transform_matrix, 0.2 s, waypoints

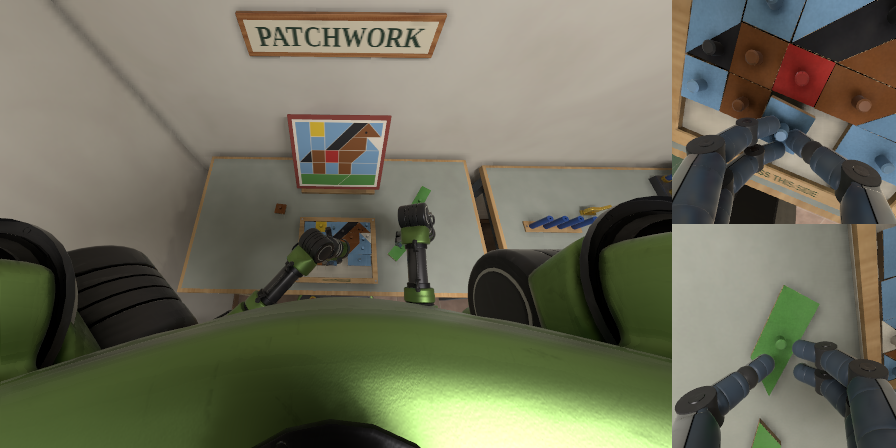R 318 -272 859, 3 12 -99, 24 96 13, 15, tips 0 -17 145, 12 16 147, -12 15 146. L 267 4 850, -3 12 -99, 23 -97 -12, 2, tips 0 10 145, 12 -12 147, -12 -5 145. Base. Head -2 69. Camera 88 -3 1674, 36 -1 -93, -4 -100 0
right matrix: -0.971 0.236 0.026 0.318 0.237 0.963 0.125 -0.272 0.004 0.127 -0.992 0.859; gripper: 0.015; thumb: 0.000 -0.017 0.145; index: 0.012 0.016 0.147; middle: -0.012 0.015 0.146
left matrix: 0.972 0.232 -0.030 0.267 0.234 -0.965 0.119 0.004 -0.001 -0.123 -0.992 0.850; gripper: 0.002; thumb: 0.000 0.010 0.145; index: 0.012 -0.012 0.147; middle: -0.012 -0.005 0.145
base: 0.000 0.000 0.000
head: -0.037 1.199

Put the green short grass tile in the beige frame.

right matrix: -0.969 0.246 0.030 0.317 0.248 0.961 0.118 -0.273 0.000 0.122 -0.993 0.853; gripper: 0.016; thumb: 0.000 -0.018 0.146; index: 0.012 0.016 0.146
left matrix: 0.973 0.231 -0.029 0.268 0.233 -0.966 0.117 0.004 -0.001 -0.120 -0.993 0.849; gripper: 0.000; thumb: 0.000 0.008 0.144; index: 0.012 -0.007 0.145; middle: -0.012 -0.006 0.145
